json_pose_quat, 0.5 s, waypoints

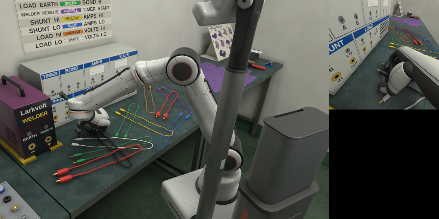R 571 380 15, 43 22 -88, 44 -90 -1, 16, tips 24 40 155, 24 93 156, 9 62 106, -14 57 94, -31 56 85. Base. Camera -485 591 717, 75 -44 -49, -47 -88 8
{"arm": {"position": [0.571, 0.380, 0.015], "rotation": [0.061, -0.944, -0.219, -0.241], "gripper": 0.016, "thumb": [0.024, 0.040, 0.155], "index": [0.024, 0.093, 0.156], "middle": [0.009, 0.062, 0.106], "ring": [-0.014, 0.057, 0.094], "little": [-0.031, 0.056, 0.085]}, "base": [0.000, 0.000, 0.000]}

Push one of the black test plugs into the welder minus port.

{"arm": {"position": [0.564, 0.398, 0.010], "rotation": [0.063, -0.943, -0.218, -0.242], "gripper": 0.017, "index": [0.024, 0.094, 0.156], "middle": [0.009, 0.062, 0.105], "ring": [-0.015, 0.057, 0.094], "little": [-0.030, 0.056, 0.085]}}
